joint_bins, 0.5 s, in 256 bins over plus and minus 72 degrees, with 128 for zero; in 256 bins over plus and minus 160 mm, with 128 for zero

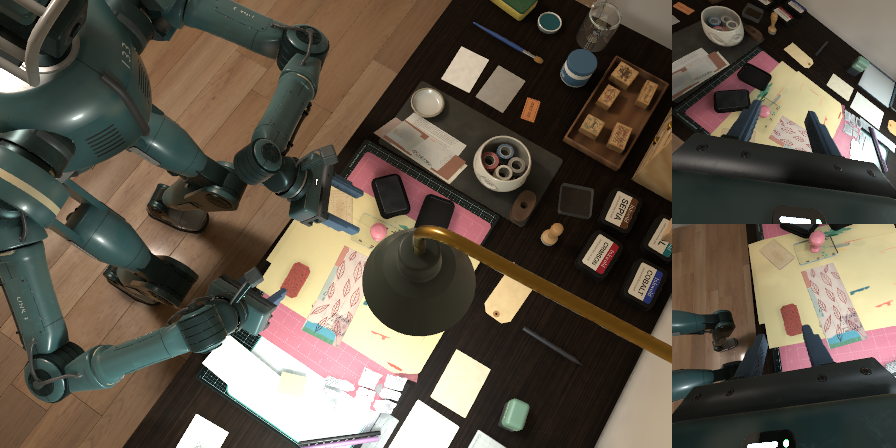R joints 43 44 -30 107 -93 85 -41, 472 -150 100, 14 65 -75, 99 -13 7, 49. L joints 78 9 -68 95 -154 108 84, 565 19 189, 74 19 -65, 31 -95 8, 62. Torso joints 254. Base. Camera 709 -408 1312, -13 33 -94, 91 42 1

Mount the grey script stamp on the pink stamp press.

137 115 117 110 122 133 125 115 139 113 116 83 145 123 142 143 128 128 128 128
